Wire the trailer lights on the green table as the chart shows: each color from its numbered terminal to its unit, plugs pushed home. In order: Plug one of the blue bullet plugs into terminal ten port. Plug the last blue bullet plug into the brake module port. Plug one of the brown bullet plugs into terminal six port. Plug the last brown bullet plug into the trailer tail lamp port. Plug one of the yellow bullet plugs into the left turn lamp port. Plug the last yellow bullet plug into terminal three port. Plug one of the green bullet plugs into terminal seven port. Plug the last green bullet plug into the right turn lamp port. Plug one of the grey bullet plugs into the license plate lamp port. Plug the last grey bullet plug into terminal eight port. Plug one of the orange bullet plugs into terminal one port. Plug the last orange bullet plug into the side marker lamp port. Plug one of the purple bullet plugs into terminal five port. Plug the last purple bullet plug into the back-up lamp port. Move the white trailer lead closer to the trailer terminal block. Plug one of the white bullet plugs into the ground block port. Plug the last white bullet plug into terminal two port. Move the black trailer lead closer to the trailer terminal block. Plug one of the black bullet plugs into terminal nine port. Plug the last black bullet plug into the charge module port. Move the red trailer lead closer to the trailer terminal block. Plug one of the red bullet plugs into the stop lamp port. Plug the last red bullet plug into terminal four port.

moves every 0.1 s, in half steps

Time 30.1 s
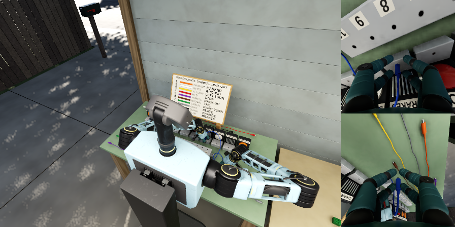C541 R562754407481595526418499443004t519490631i519510631m481511631r481489631e605676328 L540777482522595524440494580019t519518631i519483631m481482631r481518631e459698448

R471468558500522500500e502502564 L482414488
R455480590500532500500r500534478 L476394485e453456539
R447492609500540500500 L464386484499502502500
R444498617500542500500r500534477 L450392482497508503500
R444502617502542501500 L427408479495514503500
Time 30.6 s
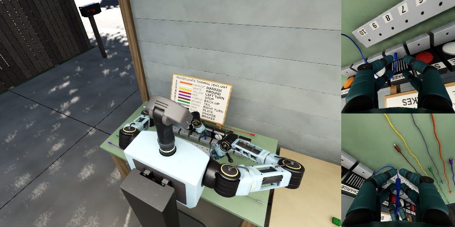C541 R554751426487595528407498464004t519490631i519510631m481511631r481489631e603678346 L533756479522595523442494581019t519518631i519483631m481482631r481518631e448690455

R444506617503542500500 L405426477493520505500
R444512617503542500500 L388446476492526506500
R449524610501540498500e435532612 L381458478491528508500
R463550596501532498500r500535477e436532592 L378466478491530508500
R478574578503524500500 L381470478491530508500
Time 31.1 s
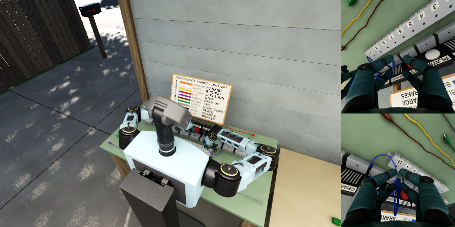C541 R544756449495595530401498490004t519490631i519510631m481511631r481489631e592685370 L511746474522596515458496590019t519518631i519483631m481482631r481518631e425684458

R494592549r500535476 L388472479491528508500
R503594525 L400476480491526508500
R505582509 L419480483492520506500
R504564501 L439486486493516505500
R504542498
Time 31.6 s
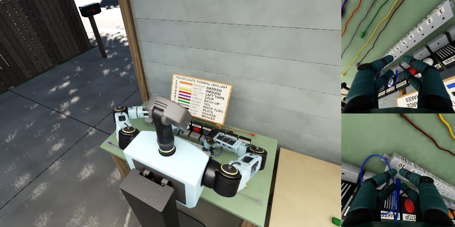C541 R544773454496595531400498494004t519490631i519510631m481511631r481489631e584693376 L493742471521598507472499596019t519518631i519483631m481482631r481518631e407679455

R503526497 L484496495
hold
Rr500536476
hold
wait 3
R502500494 L503500497
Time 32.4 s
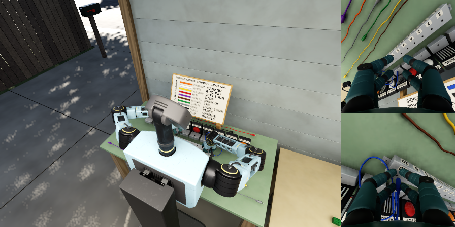C541 R544775454496595532400498494004t519490631i519510631m481511631r481489631e583695376 L492742471520598506473500596019t519518631i519483631m481482631r481518631e406679454

hold
hold
hold
R501498498
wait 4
R500500500
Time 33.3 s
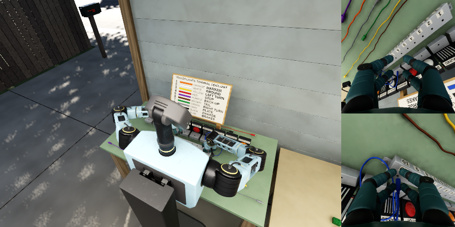C541 R545775454496595532400498494004t519490631i519510631m481511631r481489631e584695375 L492742471520598506473500596019t519518631i519483631m481482631r481518631e406679454

hold
R500502500
R500504497
R500506497
R500508497
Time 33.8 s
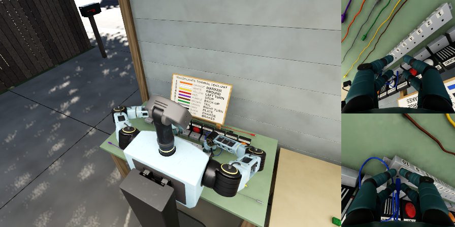C541 R545776454496595532400498494004t519490631i519510631m481511631r481489631e583695376 L492742471520598506473500596019t519518631i519483631m481482631r481518631e406679454

R500510497
R500512497
R500512497
hold
hold
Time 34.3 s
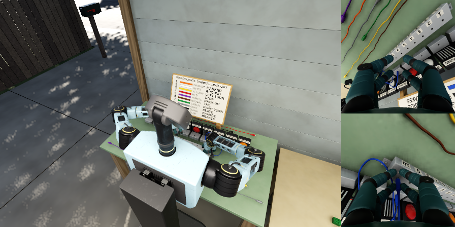C541 R545778454497595532400498494004t519490631i519510631m481511631r481489631e583696376 L492742471520598506473500596019t519518631i519483631m481482631r481518631e406679454

hold
R500506497490500500500
R500506497483500499500 L501498498
R500508497478500498500
R500510497480500499500
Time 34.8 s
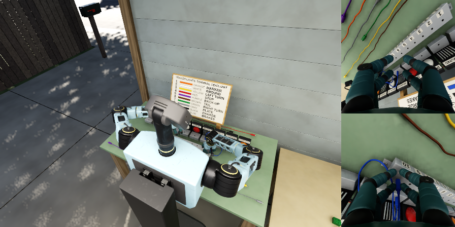C541 R545778454497597525400499494004t519490631i519510631m481511631r481489631e581696378 L492742471520598506473500596019t519518631i519483631m481482631r481518631e406679454

R501512496
R499514494490500500500
R501516493
hold
hold
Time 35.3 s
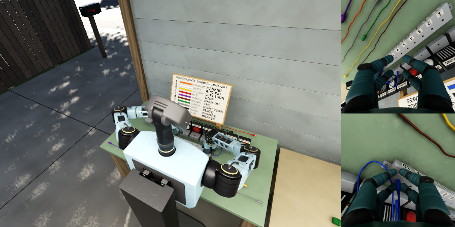C541 R545779454498598521400499494004t519490631i519510631m481511631r481489631e579696380 L492742471520598506473500596019t519518631i519483631m481482631r481518631e406679454

R499510494
hold
hold
hold
R499502494t500505500i500494500m500479489r500521489
R499496494m500493498r500506498
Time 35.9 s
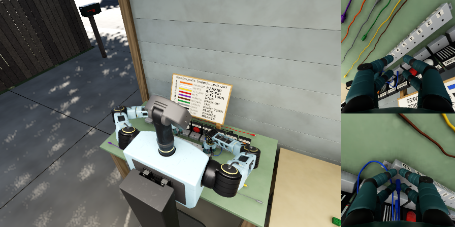C541 R545779454498598521400499494000t519492631i519508632m481511631r481489631e579696380 L492742471520598506473500596019t519518631i519483631m481482631r481518631e406679454

R499494494t500505500m500497499r500502499
Rt500499500i500499499m500496499r500504499
Rt500497500i500502499m500498499r500502499
Rt500493499i500507499m500502499r500498499
Rt500491499i500510499m500505499r500496499
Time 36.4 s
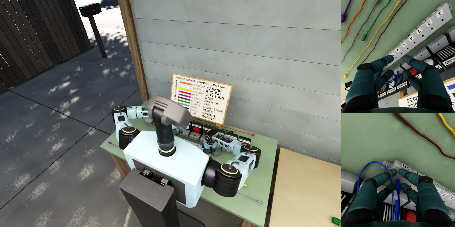C541 R545778454498598520400499494005t519489631i519510631m481513632r481486631e579695380 L492741471520598506473500596019t519518631i519483631m481482631r481518631e406679454

Rt500492500i500509500m500505499r500496499
hold
hold
hold
R501494496 L500500497
R502472491 L496500499501502506500
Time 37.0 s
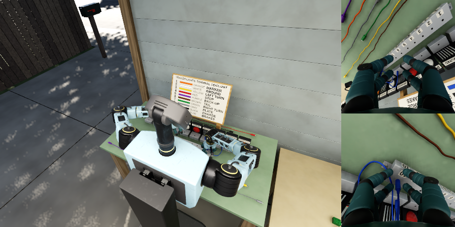C541 R545778454498598520400499494018t519482631i519517631m481518631r481483631e579695380 L492742471520598506473500596019t519518631i519483631m481482631r481518631e406679454

R501444486e526470493 L490500500501506514500
R502410478e541452487 L483500502503510525500
R504388470 L479500504505514532500
R517386460491494495500 L478500505505516535500
R531400453482488490500 L478500505505516538500e545490518
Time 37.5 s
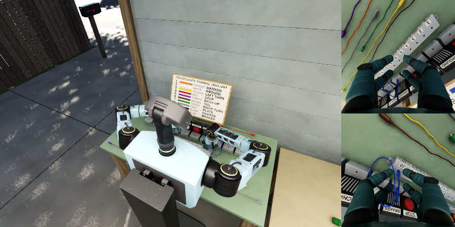C541 R546759449499598519400500493018t519482631i519517631m481518631r481483631e587687377 L488742472502600507482493598019t519518631i519483631m481482631r481518631e411678456

R546428447471482484500 L476500504505516538500
R553452445465480479500 L475502505505516538500
R557470446462478477500 L475502505505516538500
R557478449461478476500 L476504504505514538500
R559484450461476476500 L478502505505514538500
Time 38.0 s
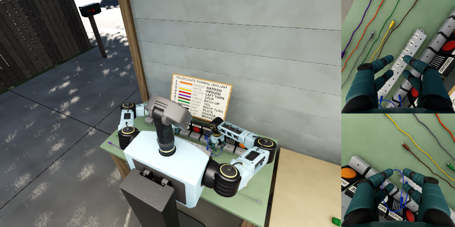C541 R557750438512599497403510477018t519482631i519517631m481518631r481483631e590679376 L482743474477597512496487599019t519518631i519483631m481482631r481518631e419677459

R559488450462476477500 L476504504505516538500
R559490450463476475500 L479502504505516538500
R558492451463478475500 L477504502505516538500
R558492451462478474500 L479504504505516538500e546492507
R556494453461478476500 L477504502504516537500e551482508
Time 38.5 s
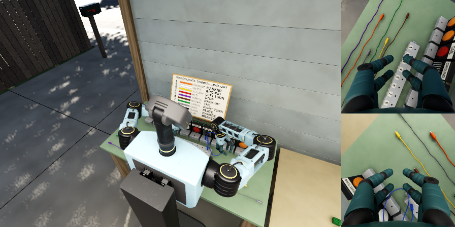C541 R570748428530592475411518458019t519482631i519517631m481518631r481483631e590676377 L477743475454587519511485598019t519518631i519483631m481482631r481518631e427677460

R556496453461476476500 L478504505504516537500e553476507
R555496452462476474500 L479504504504516537500e555474506
R555496452463476475500e490486515 L479504504505516538500e557478503
R555496452463476475500e488478518 L477506502505516538500e558478501
R553498453463476475500 L477506502505514538500e558484498
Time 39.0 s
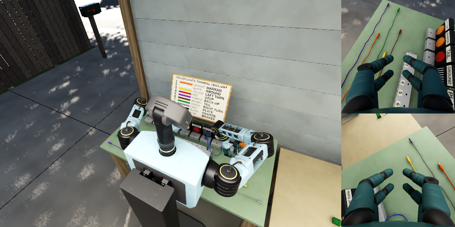C541 R581748418550577460423518439019t519482631i519517631m481518631r481483631e589673379 L473745476436571527526487596019t519518631i519483631m481482631r481518631e438672461

R553498453463476475500 L477508502505514538500e558488495
R553500453463478475500 L477508502504516537500e552498493
R553500453463478475500 L477510502504516537500
R553502453463478475500 L477512502505516535500
R551504454463476475500 L477514502505516535500
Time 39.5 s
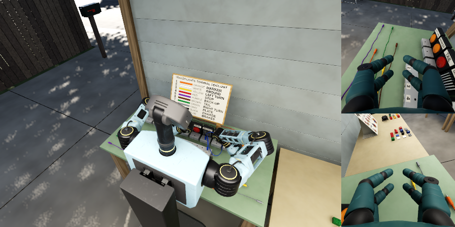C541 R593747409568555452437512424019t519482631i519517631m481518631r481483631e587672381 L468746478423552537539492592019t519518631i519483631m481482631r481518631e448672460

R551508454463476475500 L477518502505516535500
R549514455463476475500 L479522501505516535500
R544528458468480479500 L482536500503514531500
R535542467474484484500 L486548499504510524500
R522552476483490489500 L490554500501506514500
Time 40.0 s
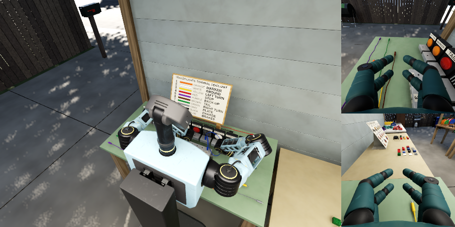C541 R603752401582533453449501414019t519482631i519517631m481518631r481482631e586677382 L464753479417533546548499588019t519518631i519483631m481482631r481518631e455679457

R510552488 L496550499
R501536496e487536500 L498534499
R498518499
hold
hold
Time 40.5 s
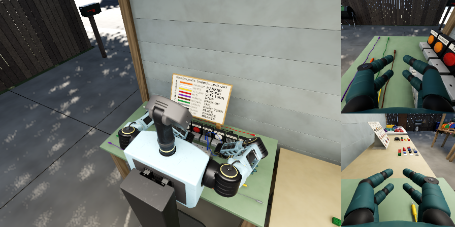C541 R604758400583530453451500413019t519482631i519517631m481518631r481482631e583683382 L464758479417531546549500587019t519518631i519483631m481482631r481518631e458685455

hold
B500503500
B499512500
B498525500
B496538500
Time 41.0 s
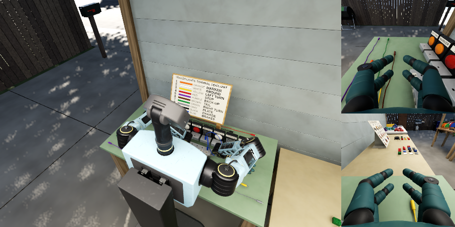C541 R599759402583531453451500413019t519482631i519517631m481518631r481482631e579683384 L459758481417531547549500587019t519518631i519483631m481482631r481518631e453684457

B495549500
B495557500
B495562500
B494564500
B494562500
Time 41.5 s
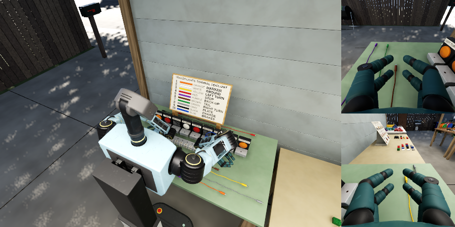C541 R570758415583531453451500413019t519482631i519517631m481518631r481483631e553683396 L430758494417531546549500587019t519518631i519483631m481482631r481518631e427684469

B495557501
B496549501
B496538500
B497525500
B499512500
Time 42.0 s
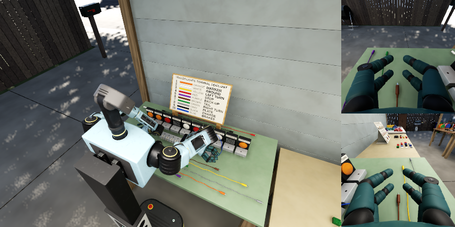C541 R551758424583530453451500413019t519482631i519517631m481518631r481482631e532683405 L411758503417532546549500587019t519518631i519483631m481482631r481518631e406684478

hold
L504498495
hold
R496498499
hold
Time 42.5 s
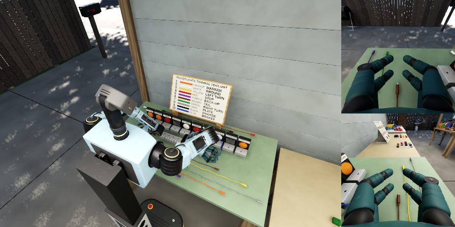C541 R552758423583531453451500413019t519482631i519517631m481518631r481482631e531683406 L412758502417531546549500587019t519518631i519483631m481482631r481518631e405684478

hold
hold
hold
hold
hold
hold
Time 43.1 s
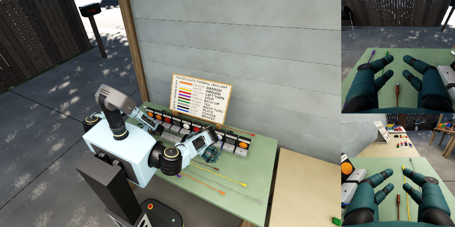C541 R552758423583531453451500413019t519482631i519517631m481518631r481482631e531683406 L412758502417531546549500587019t519518631i519483631m481482631r481518631e405684478

R500520497 L500520497
R504544495500502500500 L501544496
R507576495 L503576493
R509594495 L505594491500502500500
R509600495502502501500 L505600491
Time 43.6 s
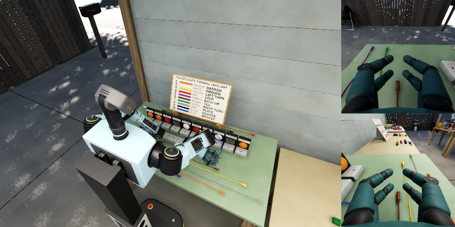C541 R553768423582530452450500414019t519482631i519517631m481518631r481482631e527691406 L412768502417531546548500587019t519518631i519483631m481482631r481518631e409692474

R507594495 L505594491
R503576497e446572487 L502578494e518574437
R500560497e452560487 L501560496
R498542496e464546487 L500542497
R497528497e472532490 L500528497
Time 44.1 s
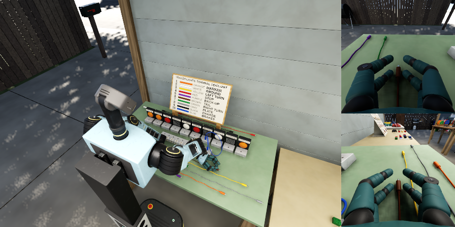C541 R554784422582531451448500414019t519482631i519517631m481518631r481482631e516705404 L413784501417531546549500587019t519518631i519483631m481482631r481518631e413707461

Re484518495 L498516499
R498506499 L498506499
hold
hold
Rt500506500i500495500m500496501r500504501 Lt500495500i500505500m500504500r500495500
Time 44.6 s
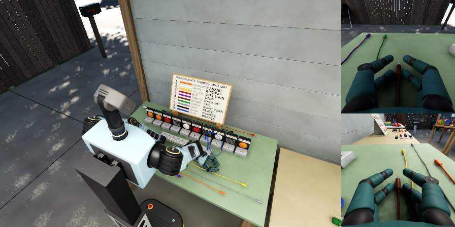C541 R554785422582531451449500414019t519482631i519517631m481517631r481482631e514707404 L413785501417531547549500587019t519518631i519483631m481482631r481518631e414708459

hold
Rt500506500i500495500m500496500r500505500 Li500505500
Rt500504500i500496500m500494500r500507500 Lt500496500i500504500m500505500r500494500
Rt500502499i500497499m500495498r500506498 Lt500497500i500503500r500494499
Rt500505498i500492497m500489496r500511496 Lt500499500i500501500m500502500r500497499
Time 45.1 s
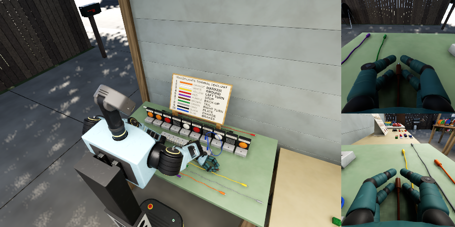C541 R554785422582531452449500414005t519490631i519511631m481517632r481485632e514707404 L413785501417531547549500587006t519511631i519489631m481483632r481516632e414708459

Rt500508497i500488495m500484494r500515494 Lt500497499i500506498m500508498r500491497
Rt500508497i500488495m500483494r500515494 Lt500494498i500511496m500513496r500487495
Lt500492496i500513494m500515494r500485494
Rt500496501i500504502m500495500r500499501 Lt500494497m500515494
Rm500494499 Lt500497499i500504498m500511496r500494498
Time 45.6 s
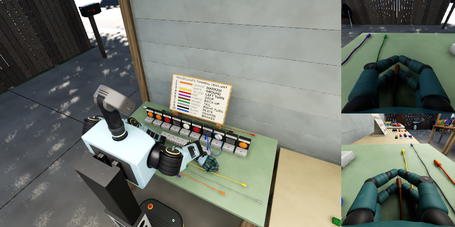C541 R554785422582531451449500414000t519493630i519506629m481515631r481490630e514707404 L413785500417531547549501587000t519507629i519495629m481484631r481509630e414708459

Rm500492499r500499501 Lt500500501i500500501m500507498r500498499
Rt500499501m500491499r500501501 Li500499500
Rm500490499 Lr500498499
Rm500490498 Lt500498499i500503499m500509498r500496499
Rm500489497 Lt500495497i500508496m500514495r500491496
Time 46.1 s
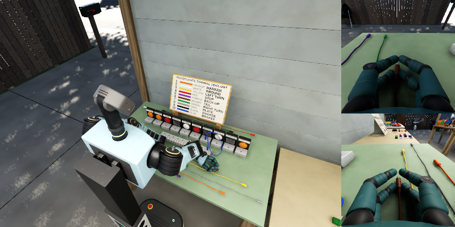C541 R553785422582531451449500414003t519490631i519509631m481514633r481488632e514707404 L413785500417531547549501587000t519508630i519494629m481484631r481510630e414708459

Rm500488496r500503499 Lt500494497i500510496m500515495r500489496
R504502501 L499502502t500497499i500505498m500511496r500493497
R504498501m500487495 L499498502t500500501i500501500m500507498r500498499
R504492501m500487495 L499490502
R502482501m500487494r500504498 L499482502t500500499i500500499
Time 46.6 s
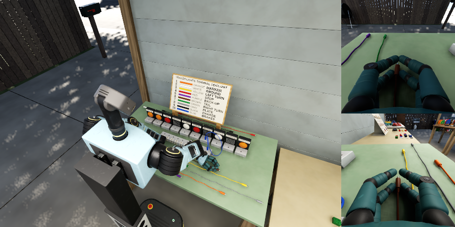C541 R554785422582531452449500414003t519490631i519509631m481511632r481486633e515707404 L413785501417531547550501587000t519508631i519494630m481485631r481510630e413707460

R498478499r500506497 L498478499t500502500i500496501m500506500r500500501
R498480496r500508497 Lm500507500
Rr500510496
R498496496r500511496 L497496497t500501501i500498501m500507499r500497500
Rr500512496 Lm500507498r500496500
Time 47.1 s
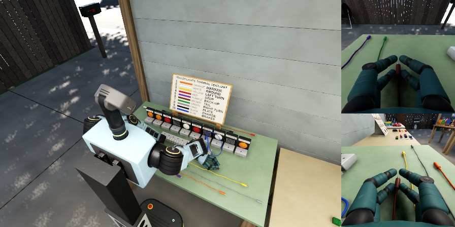C541 R554782422582531452449500414003t519490631i519509631m481509631r481485633e519704404 L413782501418531547550500587003t519510631i519491630m481488632r481514632e412705464

Rr500513495 Lr500495499
Lr500493498
Rm500491496r500514495 Lm500507497
Rr500515494 Lr500492497
R497498497r500515494 L496498499r500491497
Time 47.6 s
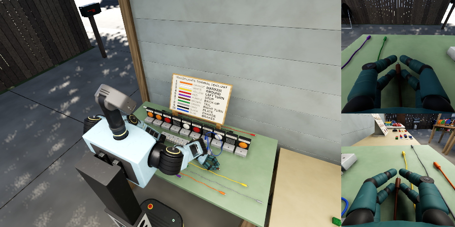C541 R554782422582531452449500414003t519490631i519509631m481510631r481486632e518704404 L413782501417531547549500587004t519510631i519490631m481489632r481514633e412705464

Rr500516494 Lm500507497
Rr500516494 Lm500508496r500490496
hold
Rm500488495r500516493 Lr500490496
Lm500509496r500489496
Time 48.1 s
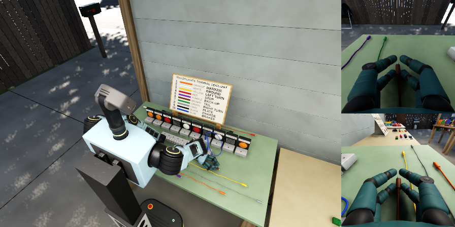C541 R554782422582531452449500414003t519490631i519509631m481512632r481488632e518704404 L412782501417531547549500587004t519510631i519490631m481488632r481512632e412705464

R497498495 L498498493
R486494479m500487494r500516493 L489494473m500510496r500489495e483498512
R471490456m500486494 L476490447r500489495
R451484430 L461482414500500497500m500511495r500488495
R436476414503502503500m500485494r500516492 L455472397498500493500
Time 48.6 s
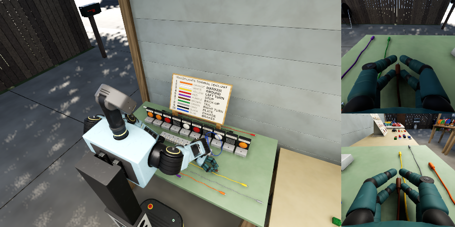C541 R550781417582531452450500414003t519490631i519509631m481512632r481489632e523702402 L410781494418532547550500587004t519510631i519490631m481488632r481512632e408703467

R422464424510504510500r500517492 L462458397494498482500m500512495r500488495
R413452445516508518500m500484493 L478444413490494471500
R413446473523510526500 L495438437485492462500r500487495
R419444496526510529500m500483493 L507436454483492458500m500513495r500487494
R424446511528510533500r500517492 L514438467483492455500
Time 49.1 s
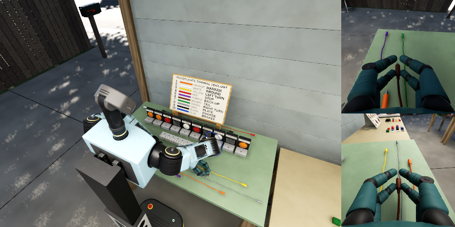C541 R533773407575547454446504416003t519490631i519510631m481513632r481489631e534694397 L406771478426552543548496588004t519510631i519490631m481488631r481512632e394693478

R430446520529510531500m500482492e531452494 L516442474483492455500m500514495r500486494
R430450523528512533500e526448500 L518446478483492455500m500514494
R433452525528512533500r500518492 L520452482483494455500m500515494
R437456526528510533500m500481492 L522458489484494456500r500486494
R443460529529510531500 L524464496484494456500
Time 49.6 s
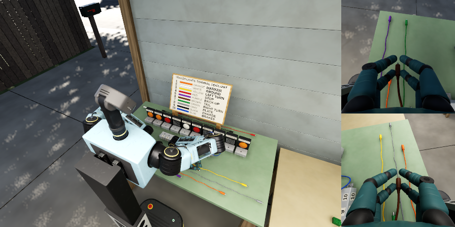C541 R519763412559571462440508421003t519490631i519510631m481512632r481489631e540685395 L410761473446577532542492590004t519510631i519490631m481488632r481511631e379683483

R449466531530510532500m500480491 L524470502483494455500m500516493
R454470535530510532500r500518491 L525474505483494455500r500485494
R458476536529510534500m500480491r500519491 L528480510483494455500m500517493r500485493
R461480538529508534500 L528484513483496455500
R467484540529508534500m500479490 L530488517483496455500r500484493
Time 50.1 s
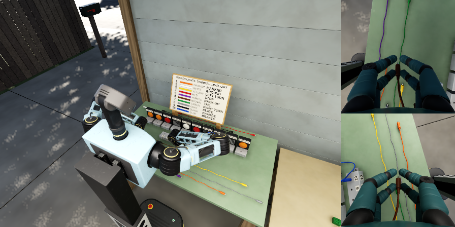C541 R509758420538589476433509427003t519490631i519510631m481512632r481489632e544681390 L417757474472594520536491593004t519510631i519490631m481488632r481512631e363677482

R470488543530508532500 L530490520484494453500m500517492
R473490543530510532500 L532492521484494453500m500518492
R475492544530510532500m500478490r500520490 L534494522484494453500r500483493
R475494544530510532500m500478489 L535496526485492455500
R476496545530508532500 L540494533485486455500m500519491r500483492
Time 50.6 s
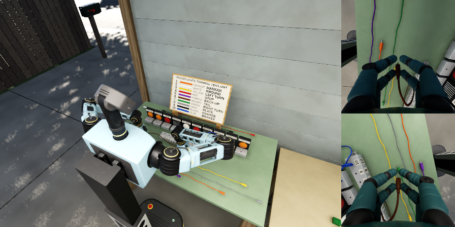C541 R503756430516599494426508433003t519490631i519510631m481512632r481489632e548680383 L424756479503600507529492595004t519510631i519490631m481488632r481512632e351675477

R478496546530510532500 L546494542488480457500r500482492
R480496550530510532500m500477489r500521490 L550492553490472461500e491498495
R481494555530514532500 L552492563494466467500e509498505
R486494558530518530500m500477488r500521489 L554492570496460473500m500520491
R491492565528524526500 L556492574497456482500r500481491
